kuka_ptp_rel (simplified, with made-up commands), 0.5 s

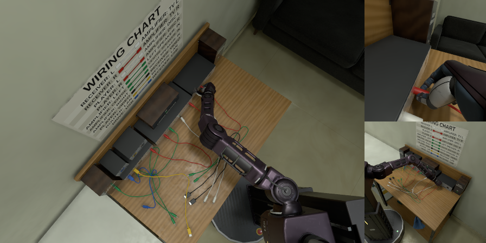R joints 87 45 139 68 -30 0 -36, 231 -729 42, 32 -39 -87, -76 -65 0, 0, tips 13 31 104, 13 50 106, 5 38 53, -9 36 47, -18 35 43. Torso joints 642. Base. Camera 410 -252 1240, -3 -24 -97, -99 13 0

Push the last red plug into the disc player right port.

PTP_REL {A1 0.72, A2 -0.71, A3 -3.14, A4 4.54, A5 -0.08, A6 -6.12, A7 -0.37}
GRIP(11.2)
SET_thumb({thumb_x -7.2, thumb_y -37.6, thumb_z 14.6})
SET_index({index_x -7.3, index_y 39.0, index_z 17.0})
SET_middle({middle_x 0.0, middle_y 0.0, middle_z 2.1})
SET_little({little_x -0.4, little_y 0.0, little_z 1.0})
SET_base({forward 0.0, left 0.0, turn_left 0.05})
